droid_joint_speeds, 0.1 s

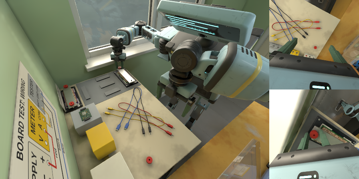R joints 107 107 -78 126 -87 87 163, 303 -508 51, -1 1 -100, -58 82 1, 35. L joints 147 23 -92 96 -64 96 -107, 469 74 233, 0 0 -100, 0 100 0, 110. Torso joints 362. Base. Camera 781 206 606, -48 -54 -69, -74 67 0

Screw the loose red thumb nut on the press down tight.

[-0.13, 0.00, 0.10, 0.01, 0.00, -0.02, -2.13, 0.68, 0.00, 0.00, 0.00, 0.01, 0.00, 0.00, 0.00, 0.00, 0.000, 0.000, 0.000, 0.00]
